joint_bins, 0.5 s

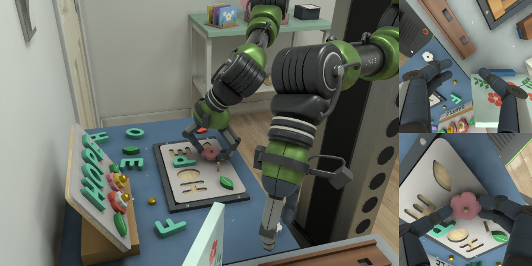R joints -48 1 78 -40 -84 -80, 381 6 780, 0 0 -100, -70 72 0, 39, tips 0 -29 128, 12 28 131, -12 27 130. L joints 17 -9 105 -17 -60 -153, 445 360 881, 0 0 -100, 76 65 0, 45, tips 0 32 145, 12 -31 146, -12 -31 146. Torso joints 738. Base. Camera 709 667 1268, -35 -79 -50, -91 41 0

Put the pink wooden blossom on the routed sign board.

128 128 126 128 129 129 49 128 128 128 128 128 128 128 127 128 128 128 128 128 128 128 93 128 128 128 128 128 128 128 128 128 128 128 128 128
